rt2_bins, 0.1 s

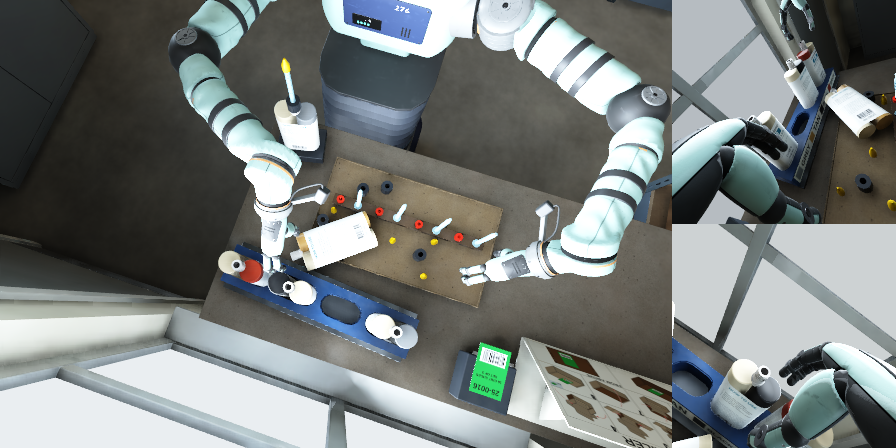R 646 -36 294, 1 20 -98, 100 -9 -1, 60, tips 13 3 104, 18 75 105, 3 76 105. L 549 336 273, -14 -15 -98, -73 68 0, 65, tips 12 -1 104, 18 -79 105, 4 -78 105. Base. Camera 721 90 1061, -20 -7 -98, -31 95 0

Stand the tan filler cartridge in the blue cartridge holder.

0 128 130 128 127 128 128 66 128 128 128 128 128 128 128 128 128 128 130 127 127 128 128 48 128 128 128 128 128 128 128 128 128 128 128 128
